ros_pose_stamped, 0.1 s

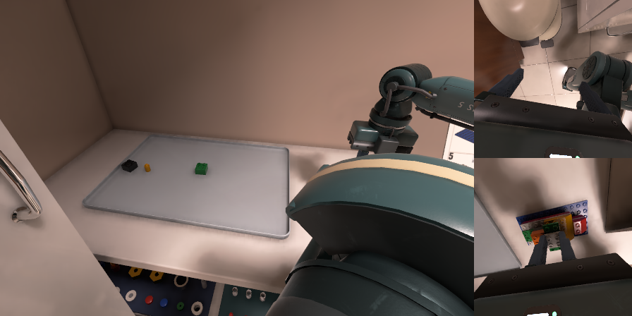R 113 -564 878, 1 1 -100, -88 -47 -1, 24. L 133 283 528, 0 13 -99, 13 -98 -13, 110. Base. Head -50 36. Camera 86 -67 1208, 52 -62 -58, -77 -64 0
right_pose: {position: {x: 0.1129, y: -0.5643, z: 0.8784}, orientation: {x: -0.857, y: 0.516, z: 0.000, w: 0.005}}
right_gripper: {position: 0.0242}
left_pose: {position: {x: 0.1332, y: 0.2829, z: 0.5284}, orientation: {x: -0.996, y: -0.066, z: -0.002, w: 0.065}}
left_gripper: {position: 0.1100}
base: {forward: 0.0000, left: 0.0000, turn_left: 0.000}
head: {pan: -0.872, tilt: 0.623}

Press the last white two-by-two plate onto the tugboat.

right_pose: {position: {x: 0.1131, y: -0.5646, z: 0.8730}, orientation: {x: -0.857, y: 0.516, z: 0.000, w: 0.005}}
right_gripper: {position: 0.0135}
left_pose: {position: {x: 0.1332, y: 0.2828, z: 0.5282}, orientation: {x: -0.996, y: -0.066, z: -0.002, w: 0.065}}
head: {pan: -0.870, tilt: 0.624}
